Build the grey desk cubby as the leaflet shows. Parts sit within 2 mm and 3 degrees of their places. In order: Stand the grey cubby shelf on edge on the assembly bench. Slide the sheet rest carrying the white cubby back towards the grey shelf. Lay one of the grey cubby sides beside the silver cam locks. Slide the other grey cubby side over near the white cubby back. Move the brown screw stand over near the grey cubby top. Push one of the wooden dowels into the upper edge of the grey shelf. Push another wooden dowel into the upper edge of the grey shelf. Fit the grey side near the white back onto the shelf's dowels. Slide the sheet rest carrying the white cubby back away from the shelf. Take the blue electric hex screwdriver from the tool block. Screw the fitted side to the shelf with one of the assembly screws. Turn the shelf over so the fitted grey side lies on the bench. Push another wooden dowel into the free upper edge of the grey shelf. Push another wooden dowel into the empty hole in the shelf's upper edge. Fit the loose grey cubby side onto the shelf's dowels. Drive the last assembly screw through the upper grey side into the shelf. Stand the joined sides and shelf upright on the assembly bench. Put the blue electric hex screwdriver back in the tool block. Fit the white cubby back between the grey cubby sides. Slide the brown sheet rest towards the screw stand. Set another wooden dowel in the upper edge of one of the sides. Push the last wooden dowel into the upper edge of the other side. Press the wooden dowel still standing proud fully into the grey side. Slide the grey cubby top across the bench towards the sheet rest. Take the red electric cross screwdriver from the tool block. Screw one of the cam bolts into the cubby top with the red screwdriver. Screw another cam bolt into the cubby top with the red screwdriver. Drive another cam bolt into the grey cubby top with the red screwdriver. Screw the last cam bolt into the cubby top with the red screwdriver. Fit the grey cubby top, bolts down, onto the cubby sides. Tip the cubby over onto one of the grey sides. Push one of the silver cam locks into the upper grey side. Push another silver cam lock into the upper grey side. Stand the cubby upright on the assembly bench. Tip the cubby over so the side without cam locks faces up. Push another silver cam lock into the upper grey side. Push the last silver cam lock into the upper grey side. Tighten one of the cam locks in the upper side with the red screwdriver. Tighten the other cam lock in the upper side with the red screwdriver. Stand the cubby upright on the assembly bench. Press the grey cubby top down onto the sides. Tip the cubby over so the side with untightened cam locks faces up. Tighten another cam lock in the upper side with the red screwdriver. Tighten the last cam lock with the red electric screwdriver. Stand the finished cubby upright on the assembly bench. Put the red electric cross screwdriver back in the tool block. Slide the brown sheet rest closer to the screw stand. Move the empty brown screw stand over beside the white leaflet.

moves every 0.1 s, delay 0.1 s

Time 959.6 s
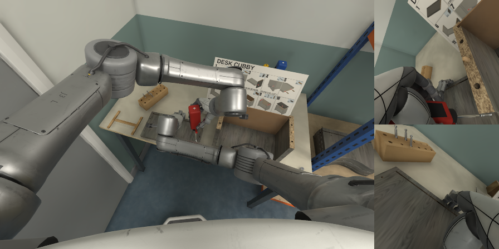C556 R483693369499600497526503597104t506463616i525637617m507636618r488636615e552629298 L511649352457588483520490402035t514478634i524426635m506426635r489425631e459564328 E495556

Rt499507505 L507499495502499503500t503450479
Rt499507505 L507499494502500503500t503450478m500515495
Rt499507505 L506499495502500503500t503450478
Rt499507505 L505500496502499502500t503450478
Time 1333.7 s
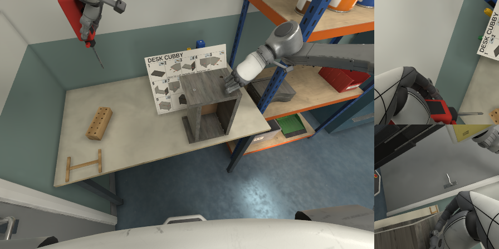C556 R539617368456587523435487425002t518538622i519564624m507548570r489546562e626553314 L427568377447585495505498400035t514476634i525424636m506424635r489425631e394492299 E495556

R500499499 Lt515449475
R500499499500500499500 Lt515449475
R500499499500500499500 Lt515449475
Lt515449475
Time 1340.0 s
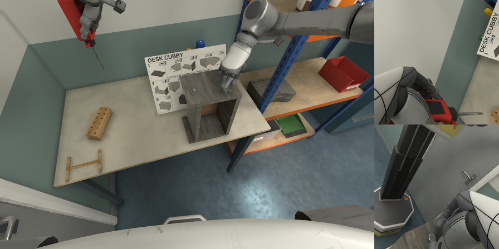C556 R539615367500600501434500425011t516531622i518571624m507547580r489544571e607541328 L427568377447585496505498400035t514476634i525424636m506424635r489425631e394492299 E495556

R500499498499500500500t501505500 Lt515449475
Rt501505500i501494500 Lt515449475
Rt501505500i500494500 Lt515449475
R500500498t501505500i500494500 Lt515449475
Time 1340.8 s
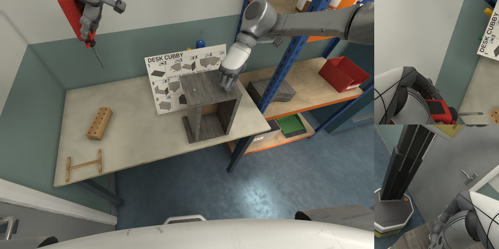C556 R539616367500600499434499425000t518543623i520557624m507547580r489544571e607541328 L427568377447585495505498400035t514476634i525424636m506424635r489425631e394492299 E495556

R500503498t500504498i500496498m500500497r500500497 Lt515449475
R500504498 Lt515449475
R500504499t500503499m500500496r500500497 Lt515449475
R501504499m500500497r500501497 Lt515449475
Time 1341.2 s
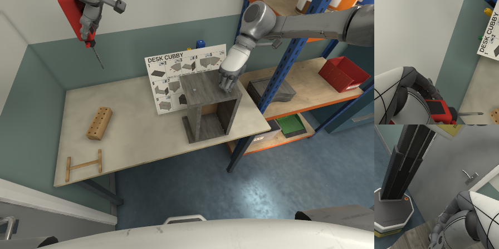C556 R539617367500600500434499425000t519544622i520556624m507547577r489544568e607542328 L427568377447585495505498400035t514476634i525424636m506424635r489425631e394492299 E495556

R501503499m500500497 Lt515449475r500509497
R500503498i501497499 Lt515449475
R500503498 Lt515449475
Rt501504499i501497499 Lt515449475r500508498
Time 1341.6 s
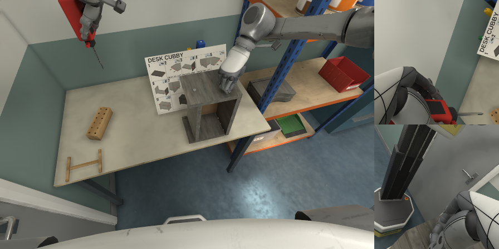C556 R539618367500600500434499425000t518543622i520555623m507547574r489545566e607543329 L427569377447585496505498400035t514476634i525424636m506424635r490425631e394492299 E495556

R501503499t500506498i500495498m500500498r500500498 Lt515449475
Rm500501497r500501497 Lt515449475i496531488
Lt515449475
Rm500501498 Lt515449475
Rr500500499 Lt515449475i500530489r500508498
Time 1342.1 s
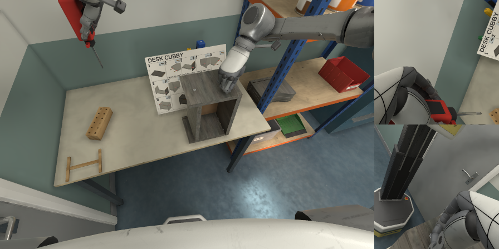C556 R539618368500600500434499425000t519544622i520555623m507548571r489546563e607543329 L427569377447585496505498400035t514476634i521424636m506424635r489426631e394492299 E495556

Lt515449475
Lt515449475
R500497500t500504499i500497499 Lt515449475
R497485502t499498500i499504500m500500502r500499503 Lt515449475
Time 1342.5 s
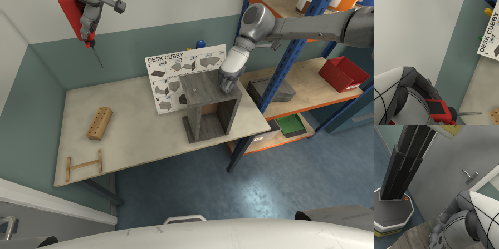C556 R539618368500600499434499425000t519544622i520555623m507549570r489546562e607543329 L427569377447585495505498400035t514476634i523424636m506424635r489425631e394492299 E495556

R494475505t498490500i498512500m499499507r500499506 Lt515449475
R491472506t498487500i498514500m499499505r500499506 Lt515449475
R492478504r500499506 Lt515449475
R495488501t499495500m500500502 Lt515449475
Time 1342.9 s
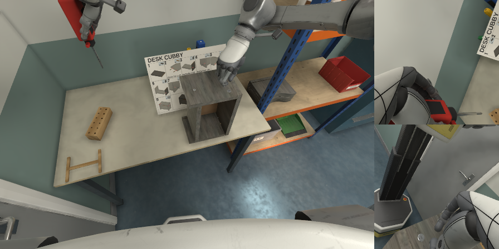C556 R536610370500600500434499425008t517534622i518568623m507547576r489544568e605540329 L427568377447585495505498400035t514476634i523424636m506424635r489425631e394492298 E495556

Lt515449475
Rm500500502 Lt514449475
Rm500500502 Lt514449475
Rm500500502 Lt514449475
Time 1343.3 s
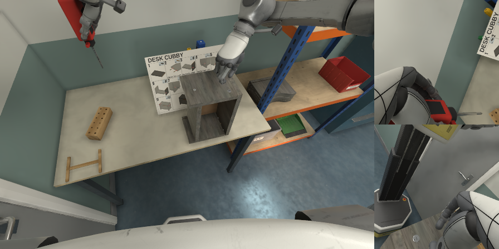C556 R536608370500600500434499425012t516531622i518571624m507547578r490544571e604539330 L427568377447585495505498400035t514476634i523424636m506424635r489425631e394492298 E495556

R501498497501500500500m500500502 Lt514449475
R510495489503504501500m500500502 Lt514449475
R521491479505509503500 Lt514449475
R533487471507513505500 Lt514449475
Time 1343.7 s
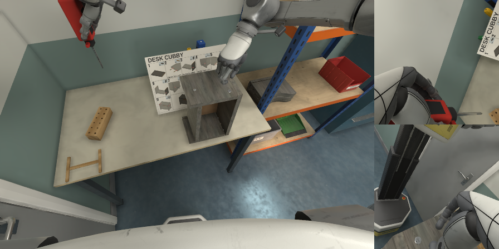C556 R538607368499600502431501427012t516531622i518571624m507547580r490544571e607538328 L427569376447585495505498400035t514476634i523424636m506424635r489425631e395492298 E495556

R538485466507515506500 Lt514449475
R538487466508515507500e550486448 Lt514449475
R536491470508515507500 Lt514449475
R533500477508515506500 Lt514449475
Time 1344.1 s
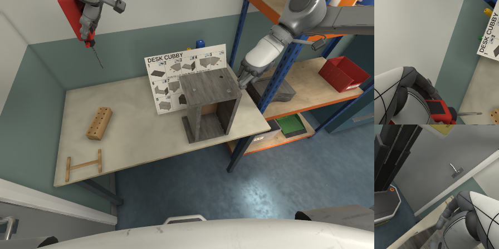C556 R552602356492599515418502443012t516531622i518571624m507547580r490544571e629532309 L427568377447585495505498400035t514476634i523424636m506424635r489425631e394492299 E495556

R530512485509515505500 Lt514449475
R526526496510514505500 Lt514449475
R523536504510513505500 Lt514449475
R520543509510512504500 Lt514449475
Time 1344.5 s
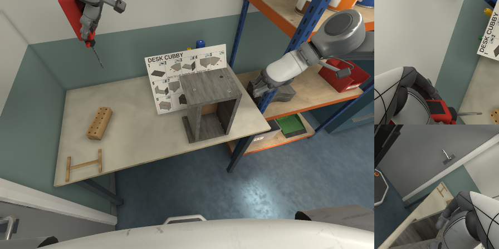C556 R565609353489595529408501462012t516531622i518571624m507547580r490544571e642531290 L427568377447585495505498400035t514476634i523424636m506424635r489425631e394492299 E495556

R519546512511512503500 Lt514449475
R517547514511512503500 Lt514449475
R515546516510512503500 Lt514449475
R513544520509513503500 Lt514449475
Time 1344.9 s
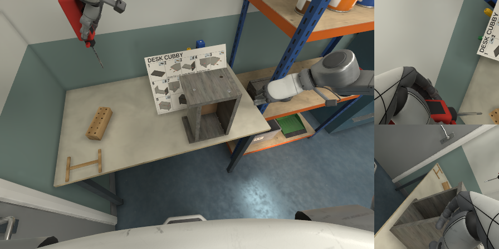C556 R572628359491589544402501478012t516531622i518571624m507547580r490544571e646540285 L427568377447585495505498400035t514476634i523424636m506424635r489425631e394492299 E495556

R511543526507515502500 Lt514449475
R506539532504516501500 Lt514449475
R501535537502517501500 Lt514449475
R497530541500518501500 Lt514449475
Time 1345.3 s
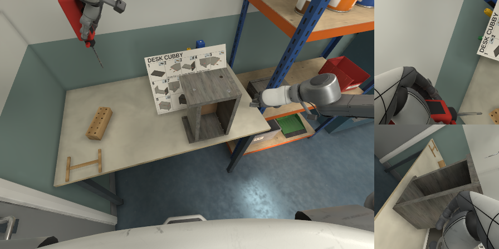C556 R577645372499586551400499499012t516531622i518571624m507547580r490544571e645554287 L427568377447585496505498400035t514476634i523424636m506424635r489425631e394492299 E495556

R496528543499518500500 Lt514449475
R495527545498518500500 Lt514449475
R495526545498518500500 Lt514449475
R494526545498518501500 Lt513449475
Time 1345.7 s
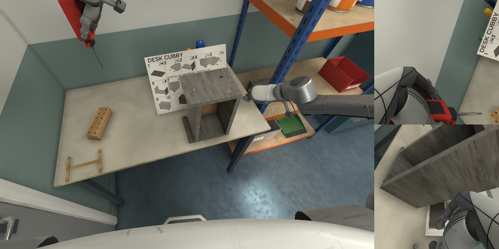C556 R577657389510588547403498525012t516531622i518571624m507547580r490544571e637565298 L427568377447585496505498400035t514476634i523424636m506424635r489425631e394492299 E495556

R495526545498518501500 Lt513449475
R495527545498518500500 Lt513449475
R494525545498517500500 Lt513449475
R494525541498516500500 Lt513449475
